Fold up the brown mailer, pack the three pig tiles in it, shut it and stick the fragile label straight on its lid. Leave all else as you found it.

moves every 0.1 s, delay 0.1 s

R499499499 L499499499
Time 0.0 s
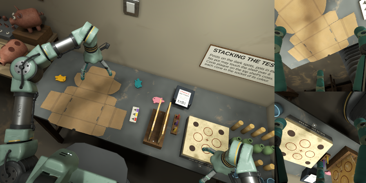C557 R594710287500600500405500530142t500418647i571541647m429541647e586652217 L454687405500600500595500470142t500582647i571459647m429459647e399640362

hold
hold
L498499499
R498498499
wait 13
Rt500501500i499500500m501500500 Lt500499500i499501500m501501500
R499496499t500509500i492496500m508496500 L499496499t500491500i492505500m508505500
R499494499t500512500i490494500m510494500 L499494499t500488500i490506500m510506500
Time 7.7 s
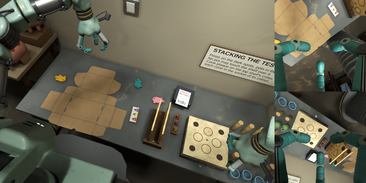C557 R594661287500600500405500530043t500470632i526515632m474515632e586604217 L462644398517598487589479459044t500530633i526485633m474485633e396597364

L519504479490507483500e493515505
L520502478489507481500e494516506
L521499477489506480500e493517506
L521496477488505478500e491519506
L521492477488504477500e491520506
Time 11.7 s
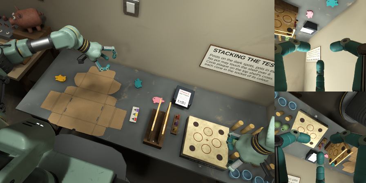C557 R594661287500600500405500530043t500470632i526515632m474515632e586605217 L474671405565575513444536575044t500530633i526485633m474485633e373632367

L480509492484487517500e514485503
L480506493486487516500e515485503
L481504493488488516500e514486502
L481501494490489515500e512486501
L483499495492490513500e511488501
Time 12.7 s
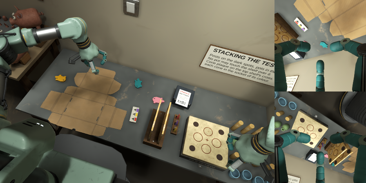C557 R594661287500600500405500530043t500470632i526515632m474515632e586604217 L458676400525597496409525535044t500530633i526485633m474485633e381620368

L493497499498496504500
L495498499
hold
hold
hold
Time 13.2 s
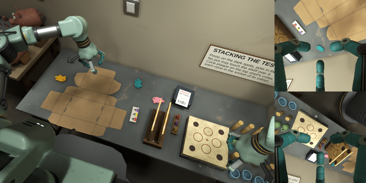C557 R594661287500600500405500530043t500470632i526515632m474515632e586604217 L456676399519598494406520529044t500530633i526485633m474485633e382618368

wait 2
R497500500501499501500
R495501502502497502500
R492502505504495504500e502504501
R490503508505494505500e503506502
R487504511507492506500e503506503
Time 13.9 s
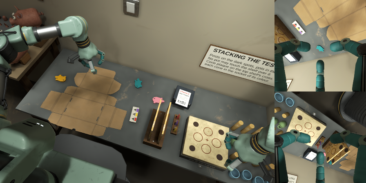C557 R592662289496600503403496526043t500470632i526515632m474515632e586606217 L456676399519598494407520529044t500530633i526485633m474485633e382618368

R485505514508491507500e504509502
R482504516510489508500e505512503
R479504519512488510500e506516503
R476503522514487511500e506517503
R473501525517487512500e506519504
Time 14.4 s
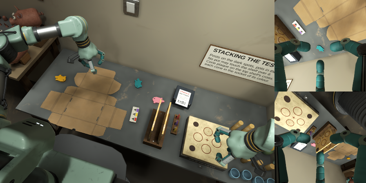C557 R583665298479596517403478505043t500470632i526515632m474515632e588611217 L456676399519598494407520529044t500530633i526485633m474485633e382618368

R471498528519486512500e506519505
R468494531521486513500e507521507
R467491533523486513500e507521508
R466486535525487514500e507522509
R466482537527489514500
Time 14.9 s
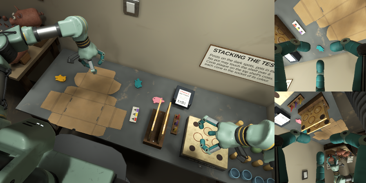C557 R568662313454580539411461474043t500470632i526515632m474515632e590619219 L456676399519598494407520529044t500530633i526485633m474485633e382618368

R466477538528491515500
R468471539529493515500
R471466539530495515500
R474463539530498515500
R479461539530501516500
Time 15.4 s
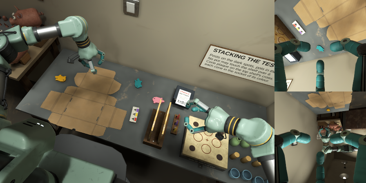C557 R553648332433542561426460446043t500470632i526515632m474515632e593629225 L456676399519598494407520529044t500530633i526485633m474485633e382618368

R484460539528505516500e507524521
R490461539526508515500e506522524
R494462539523510514500e505520527
R499467539519513513500e504518529
R502473540515515513500e503517532
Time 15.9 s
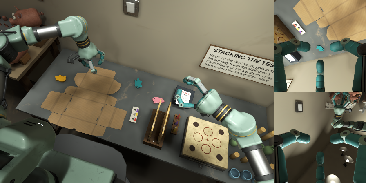C557 R548630351436499577428465440043t500470632i526515632m474515632e595638235 L456676399519598494407520529044t500530633i526485633m474485633e382618368

R504480540510516511500e503514531
R504489540505517509500e502512533
R503498540501517507500e501511536
R501506539496517504500
R500514536492517499500e499504535
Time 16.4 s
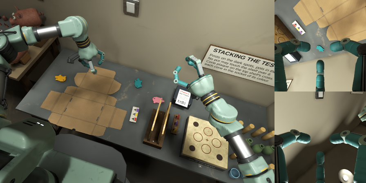C557 R551626370459486590420458457043t500470632i526515632m474515632e595643250 L456676399519598494406520529044t500530633i526485633m474485633e382618368

R500519531489516493500e499498532
R502523524486515486500e499495527
R505523516484514480500e499490523
R508523507483512474500e499486518
R510523499481510470500e500484513
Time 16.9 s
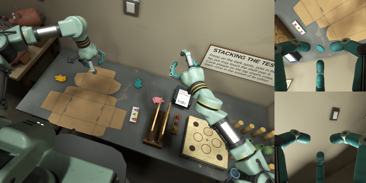C557 R553636381479508597406470482043t500470632i526515632m474515632e595642260 L456676399519598494407520529044t500530633i526485633m474485633e382618368

R511523493479506468500e500482511
R510525488477503468500e500482511
R508527486475499470500e499483514
R505529486473498476500
R501530489472498486500 L499498499
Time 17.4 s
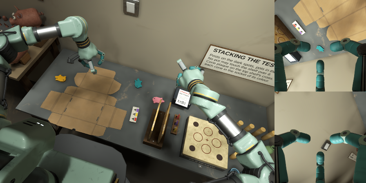C557 R559651377499549587402518489043t500470632i526515632m474515632e594632265 L456676399519598494407520529044t500530633i526485633m474485633e382618368

R496533494472500496500
R491533499473504506500
R486531503474507512500
R482528505475510515500
R479524504477512515500
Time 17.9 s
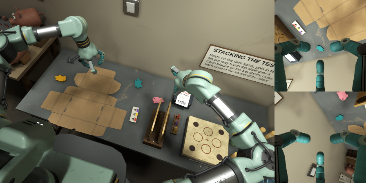C557 R555667376498581559401506489043t500470632i526515632m474515632e590628280 L456676399519598494407520529044t500530633i526485633m474485633e382618368

R478519503478512514500
R478515501480512512500
R478511500481511511500
R478508500483510510500
R480505500484509508500
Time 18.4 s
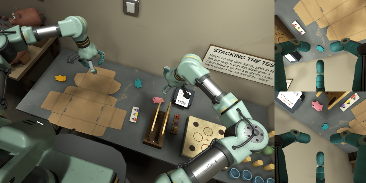C557 R546674376491594533401488507043t500470632i526515632m474515632e584624292 L455676399519598494407520529044t500530633i526485633m474485633e382618368

R481503499486508507500
R482501499488507506500
R484500499489506505500
R486499498490505504500
R488498498492505503500
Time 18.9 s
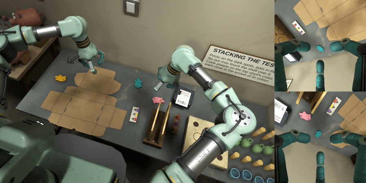C557 R537676375484598513404481523043t500470632i526515632m474515632e576620303 L455676399519598494407520529044t500530633i526485633m474485633e382618368

R489498499494504503500
R492498499495503502500
R494498499496502502500
R496498499
hold
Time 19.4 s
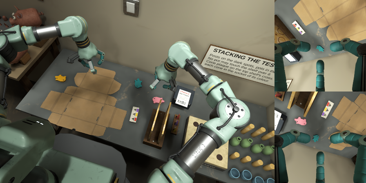C557 R534676375481598506406480529043t500470632i526515632m474515632e573619306 L455676399519598494407520529044t500530633i526485633m474485633e382618368

hold
hold
B500502500
B500510501
B500522501
L495499500500500500500 B500534501
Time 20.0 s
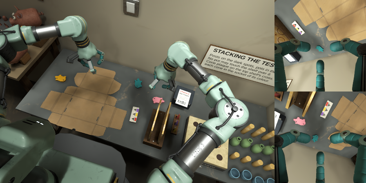C557 R532676375480598506406479529043t500470632i526515632m474515632e572619307 L454676399519598494406520529044t500530633i526485633m474485633e380618368

B500544502
B500552503
B499557504
B499559504
B500559503
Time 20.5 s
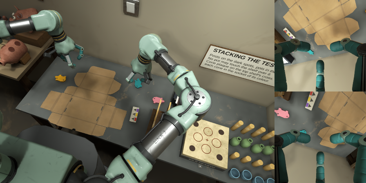C557 R500676386481598505406480528043t500470632i526515632m474515632e541619317 L422676409519598494406520528044t500530633i526485633m474485633e349618376

B500557503
B500552503
B500544502
B500534502
B499523502
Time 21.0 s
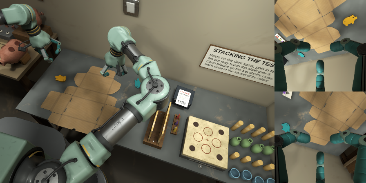C557 R475676393481598505406481527043t500470632i526515632m474515632e519619325 L397676416520598494406520527044t500530633i526485633m474485633e327618382

R505499496 B500512501
hold
hold
hold
hold
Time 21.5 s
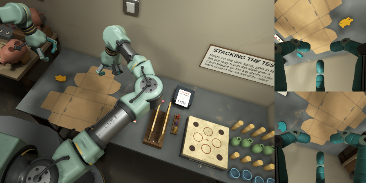C557 R473676394481598505406480527043t500470632i526515632m474515632e514619326 L394676416519598494406520527044t500530633i526485633m474485633e321617384

hold
hold
hold
hold
hold
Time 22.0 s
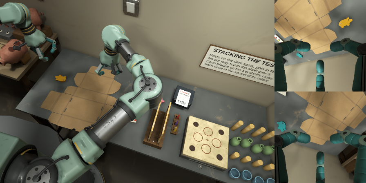C557 R471676394481598505406480527043t500470632i526515632m474515632e513619327 L393676417519598494406520527044t500530633i526485633m474485633e321618384

R501517498 L501516498
R500535498 L500535499
R500552499 L499553499
R500558500 L500559500
R500563499 L500562499
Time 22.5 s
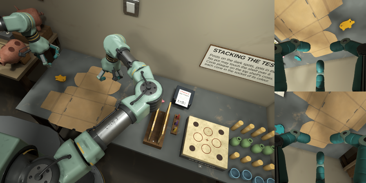C557 R472689394481598505406480527043t500470632i526515632m474515632e514626327 L393689417519598494406520527044t500530633i526485633m474485633e321624385

R500564498 L501563498
R500563498 L501563498
R500562498 L500562498
R500559498 L500559499
R500553498e489532504 L500553499e513532497
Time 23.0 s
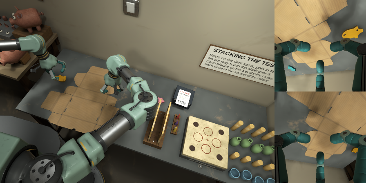C557 R472722394481598505406480527043t500470632i526515632m474515632e512648328 L394722417519598494406520527044t500530633i526485633m474485633e324647385

R500534499 L500535499
R500515499 L500515499501500500500
hold
hold
hold
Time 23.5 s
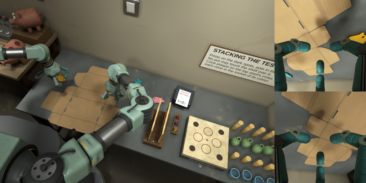C557 R472731394481598505406480527043t500470632i526515632m474515632e510652328 L394731417519598495406520527044t500530633i526485633m474485633e325651384

hold
hold
hold
R500498500 L500498499
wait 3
R489505499497506503500t500502500i497498500m503498500 L502513499
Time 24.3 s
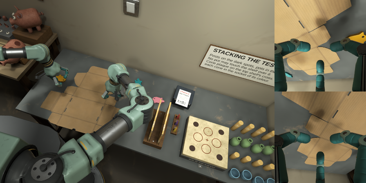C557 R473731394481598505406480527043t500470632i526515632m474515632e510652328 L394731417519598495406520527044t500530633i526485633m474485633e326651384

R479512499494512506500t500510500i490494500m510494500 L505528500
R471518499491516508500t500511500 L507543501
R470519500491517509500t500511500i490494500m510494500 L508547503
R470518500491517509500t500509500i491495500m509495500 L506545501
R470518499491517509500t500508500i496498500m504498500 L504538500
